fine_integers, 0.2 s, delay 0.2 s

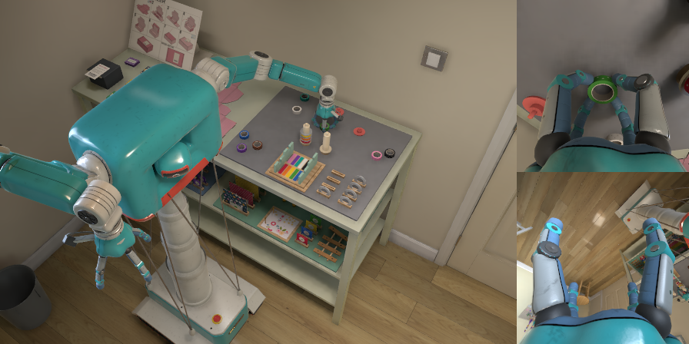R 317 -385 509, 0 0 -100, 0 100 0, 126, tips 0 -73 123, 72 0 123, 0 72 123, -72 0 123. L 233 707 23, 0 1 -100, 42 -91 -1, 39, tips 0 26 123, 26 0 123, 0 -26 123, -25 0 123. Base. Camera 913 -646 1443, -40 52 -75, 81 58 -3
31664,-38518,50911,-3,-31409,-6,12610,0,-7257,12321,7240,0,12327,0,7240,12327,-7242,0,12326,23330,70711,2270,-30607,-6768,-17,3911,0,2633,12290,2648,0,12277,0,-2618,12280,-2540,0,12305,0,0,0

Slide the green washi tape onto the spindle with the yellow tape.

31673,-38503,50911,-1,-31413,-8,12610,0,-7253,12323,7235,0,12329,0,7235,12329,-7235,0,12329,23315,70655,3012,-30607,-6774,-17,2000,0,632,11316,-261,0,10766,0,317,10680,396,0,10676,0,1,-2
